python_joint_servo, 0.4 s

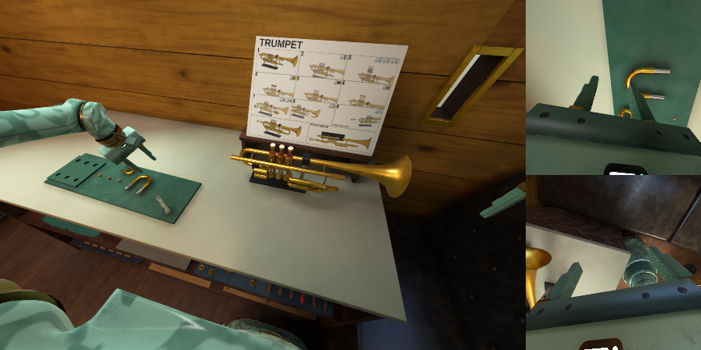R joints 90 79 -66 125 -130 133 -122, 360 -360 241, -1 0 -100, -87 -50 1, 110. L joints 109 76 -123 79 -92 67 47, 482 537 77, 22 -13 -97, -90 35 -25, 48. Torso joints 331. Base. Head 15 48. Camera 145 20 525, 65 17 -74, 26 -97 0
right.servo_j([1.569, 1.378, -1.148, 2.182, -2.265, 2.322, -2.126])
right.gripper.move(0.110)
left.servo_j([1.909, 1.328, -2.153, 1.379, -1.609, 1.171, 0.820])
left.gripper.move(0.048)
torso.move(0.331)
base.move(0.000, 0.000, 0.000)
head.move(0.261, 0.839)

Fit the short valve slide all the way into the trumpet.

right.servo_j([1.570, 1.378, -1.147, 2.183, -2.265, 2.324, -2.127])
left.servo_j([1.837, 1.222, -2.141, 1.172, -1.917, 1.322, 0.952])
head.move(0.258, 0.839)
